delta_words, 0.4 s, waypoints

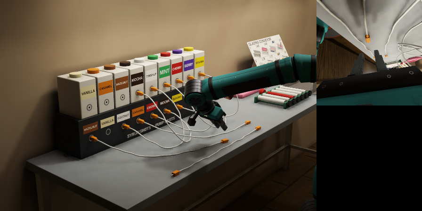R 248 619 1688, 51 76 41, -63 0 78, 28. Camera 700, 0 30 95, 100 2 0

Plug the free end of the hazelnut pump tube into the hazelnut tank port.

R right 15 down 62 away 15 tipaway 0
